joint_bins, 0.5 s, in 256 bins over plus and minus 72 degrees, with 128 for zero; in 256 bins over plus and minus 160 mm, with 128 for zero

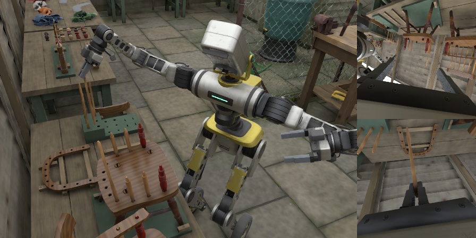R joints 108 99 -67 102 81 -96 19, 355 -568 486, 57 -22 -80, 36 93 0, 9. L joints 130 122 -94 122 148 -84 -48, 254 328 474, 38 -86 -34, 91 41 0, 110. Torso joints 311. Base. Camera 1049 451 1089, -67 -47 -58, -59 81 3

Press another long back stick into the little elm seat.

137 86 121 118 120 115 158 0 128 128 128 128 128 128 128 255 129 128 128 128
